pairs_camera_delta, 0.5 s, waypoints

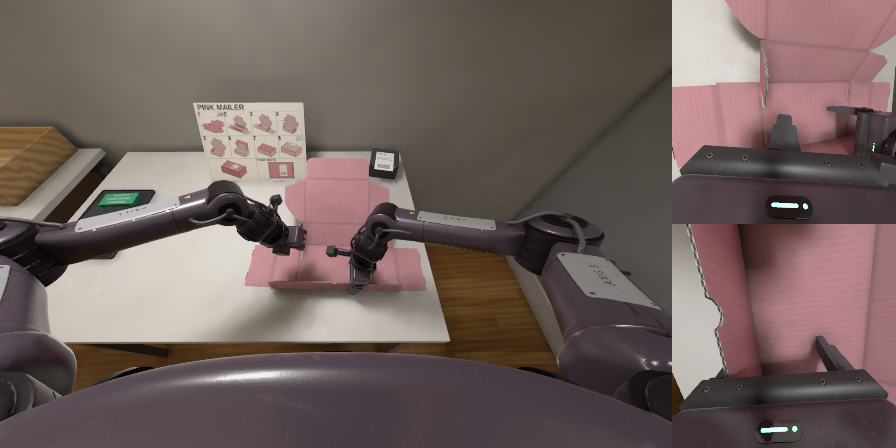R 52 167 710, -15 55 82, 4 -83 56, 90. L -107 68 669, 32 34 89, 94 -4 -33, 0. Base. Head 0 54. Camera 689, 0 -58 -81

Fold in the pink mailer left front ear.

R: position x=+0 y=+7 z=+9 rotation rx=-1.7 ry=-0.3 rz=+0.0 grip=+1 | L: position x=-66 y=+81 z=-62 rotation rx=-7.4 ry=+8.8 rz=+6.4 | base forward=+0 left=+0 turn_left=+0.0
